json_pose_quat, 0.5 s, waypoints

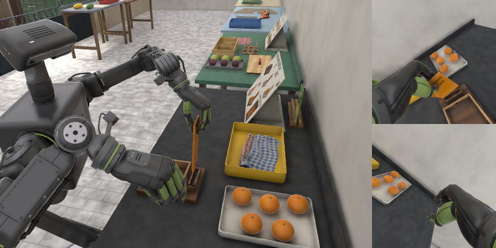R 389 -362 292, 32 -5 -95, 93 -17 32, 15, tips 15 26 124, 15 68 125, 7 43 75, -10 40 66, -22 39 59. L 472 -14 239, -5 -17 -98, -92 39 -2, 1, tips 15 -38 124, 21 -55 125, 5 -54 125, -12 -51 122, -27 -51 109. Base. Camera 407 -777 711, 4 86 -51, 100 -6 -2
{"right": {"position": [0.389, -0.362, 0.292], "rotation": [0.122, 0.758, 0.632, 0.106], "gripper": 0.015, "thumb": [0.015, 0.026, 0.124], "index": [0.015, 0.068, 0.125], "middle": [0.007, 0.043, 0.075], "ring": [-0.010, 0.040, 0.066], "little": [-0.022, 0.039, 0.059]}, "left": {"position": [0.472, -0.014, 0.239], "rotation": [0.066, 0.549, -0.831, 0.057], "gripper": 0.001, "thumb": [0.015, -0.038, 0.124], "index": [0.021, -0.055, 0.125], "middle": [0.005, -0.054, 0.125], "ring": [-0.012, -0.051, 0.122], "little": [-0.027, -0.051, 0.109]}, "base": [0.000, 0.000, 0.000]}

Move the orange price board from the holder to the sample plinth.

{"right": {"position": [0.389, -0.362, 0.291], "rotation": [0.123, 0.758, 0.632, 0.106], "little": [-0.021, 0.039, 0.059]}, "left": {"position": [0.467, -0.009, 0.208], "rotation": [0.067, 0.543, -0.835, 0.055], "gripper": 0.000, "thumb": [0.014, -0.052, 0.119], "index": [0.020, -0.046, 0.122], "middle": [0.005, -0.052, 0.124], "ring": [-0.012, -0.049, 0.121], "little": [-0.027, -0.052, 0.109]}}
